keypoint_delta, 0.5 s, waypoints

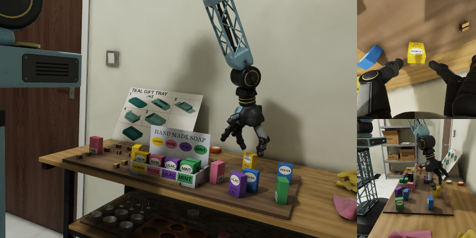R 297 268 1154, 23 95 20, -55 -4 83, 62, tips 0 -44 176, 30 125 157, 0 41 178, -30 125 157. Base. Camera 1155, 1 15 99, 100 -8 0

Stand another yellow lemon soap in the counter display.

R498523502499500501506502493t500504500i500500499m500498500r500499500
